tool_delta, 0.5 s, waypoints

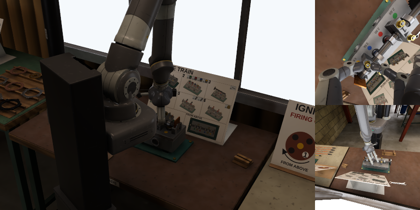R 12 919 1457, -1 99 17, -7 -17 98, 15, tips 0 -21 158, 30 124 157, 0 18 160, -30 120 161. Base. Camera 1078, 0 51 86, 100 0 0

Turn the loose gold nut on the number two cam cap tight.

R500503501499500505489t500505500i500501500m500493500r500505495 B500500500
